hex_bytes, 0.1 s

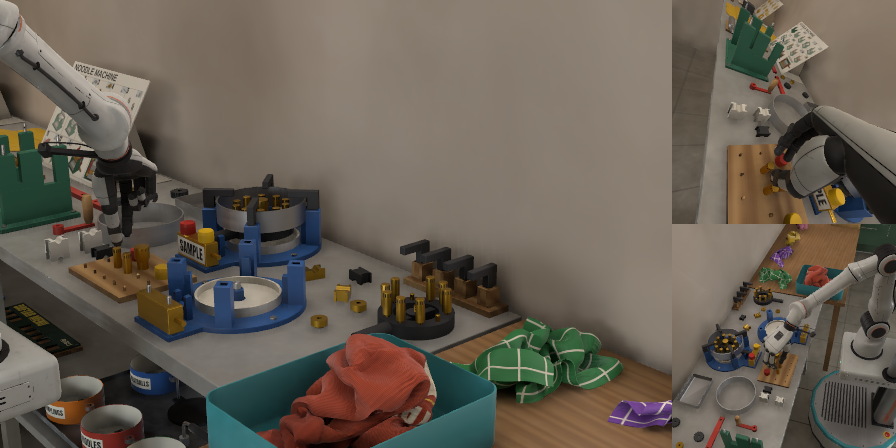R -430 626 1876, 0 100 6, -4 -6 100, 24, tips 21 44 177, 34 89 178, 9 89 178, -14 57 94, -30 56 84. Base. Camera 1513, 0 31 95, 100 1 0

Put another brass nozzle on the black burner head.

7FE7F97FE800800800D33800800800800800800800800800800800800800800800800800800
